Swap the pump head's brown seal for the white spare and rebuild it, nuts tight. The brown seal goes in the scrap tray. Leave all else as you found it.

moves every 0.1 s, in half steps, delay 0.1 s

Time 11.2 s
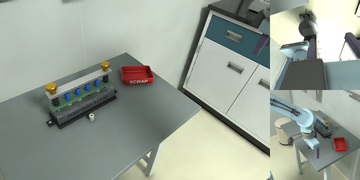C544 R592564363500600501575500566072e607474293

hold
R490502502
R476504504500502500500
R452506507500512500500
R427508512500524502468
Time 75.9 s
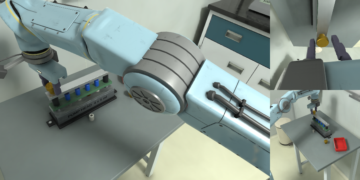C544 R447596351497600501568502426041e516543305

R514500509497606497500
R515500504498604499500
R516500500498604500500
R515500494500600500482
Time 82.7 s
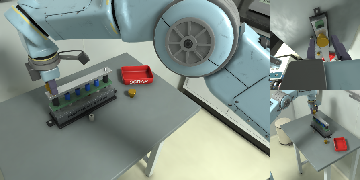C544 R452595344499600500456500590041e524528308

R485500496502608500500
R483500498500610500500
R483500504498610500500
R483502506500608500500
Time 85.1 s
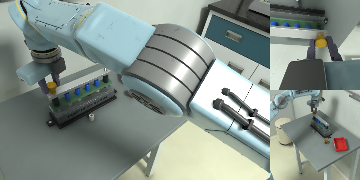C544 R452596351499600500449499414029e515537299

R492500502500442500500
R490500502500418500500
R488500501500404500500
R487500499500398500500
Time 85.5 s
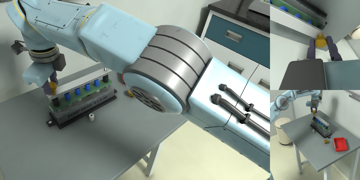C544 R451596351499600500494500400028e516539302

R488500495500396500500
R490500492500394500500
R492500492500394500500
R493500489500396500500
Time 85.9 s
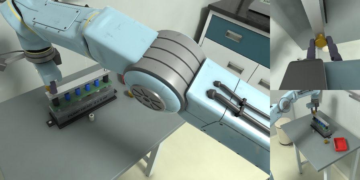C544 R448596350499600500574500433028e516543305

R495500489500398500500
R497500486500394500500
R501500485500394500500
R503500487500392500500
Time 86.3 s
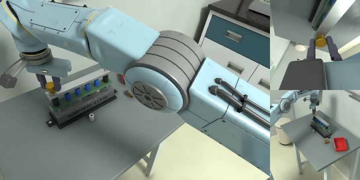C544 R447596348499600500600501506028e517541305

R507500488500392500500
R510500489500390500500
R512500491500390500500
R513500493500392500500
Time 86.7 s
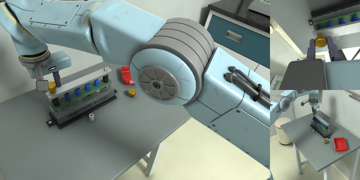C544 R448595345499600500564501577028e519536305

R515500494500390500500
R516500498500392500500
R515500501500392500500
R515500504500392500500
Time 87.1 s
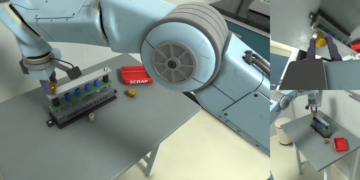C544 R450595344499600500496500600028e521532306

R514500507500394500500
R513500509500396500500
R511500510500396500500
R507500513500398500500
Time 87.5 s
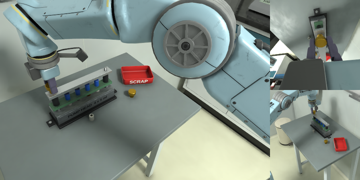C544 R453595346499600500420500560028e525529311

R505500513500398500500
R503500514500404500500e512512524
R501500512500420500500e510514522
R500500508500438500512e506510515
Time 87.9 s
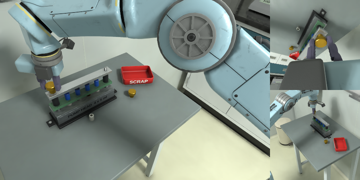C544 R454595348499600500400499493028e527531315

R499500504500468500500
R500500502500490500500
hold
hold
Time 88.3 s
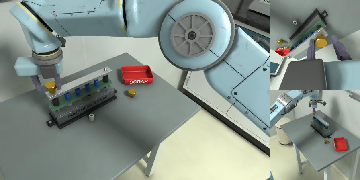C544 R454595349499600500402499479041e528532316

hold
R503500497500528500500
R508500492500558500500
R505500488500578500500e497480478
R499500486500592500500e491484471
